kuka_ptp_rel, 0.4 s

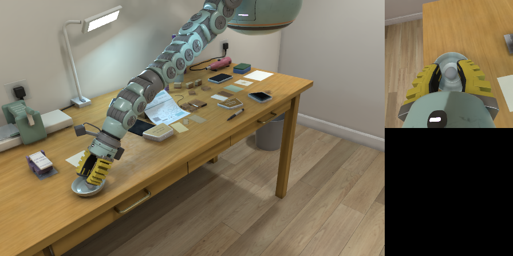R joints 18 21 -11 2 -23 -10 -163, 847 -24 47, 70 -7 -71, -9 -100 0, 33. Torso joints 573. Camera 1153 615 534, -67 -57 -48, -63 77 -4

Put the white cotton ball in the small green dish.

PTP_REL {A1 20.89, A2 -3.43, A3 -14.38, A4 4.12, A5 -14.39, A6 -5.28, A7 -4.38}
GRIP(30.8)
